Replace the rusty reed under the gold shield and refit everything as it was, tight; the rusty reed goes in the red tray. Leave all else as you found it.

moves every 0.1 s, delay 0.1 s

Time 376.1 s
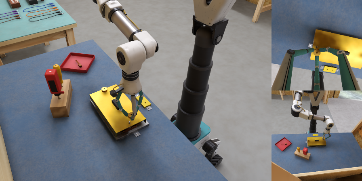C542 R496679411500600500477500597022t500483699i515508699m485510699e468581495

R497504496501500500500
R497504495
R497504495
R498503496
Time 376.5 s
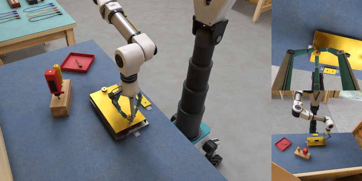C542 R495681410500600501477499597022t500483699i515508699m485510699e469582494

R499503498
R501503499
R501503500
R501503500i485492494m513492495
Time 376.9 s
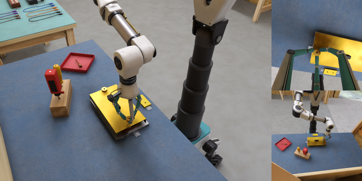C542 R494682409500600501477499597022t500483699i515508699m485510699e470583493

R501502500
R501502500
R502502500
R502503500
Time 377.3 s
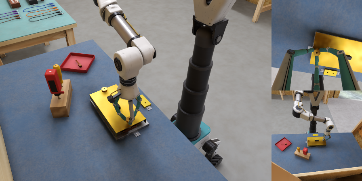C542 R494683409500600501477499597022t500483699i514509699m484509699e470583493

hold
R501502500
R501502500
hold
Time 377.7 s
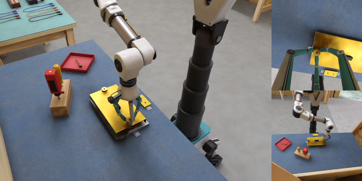C542 R494684409500600501477499597022t500483699i514509699m484509699e470584493

hold
Rm514494495
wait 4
R501500500
hold
hold
R501500500500524500500
R500500500500549500500
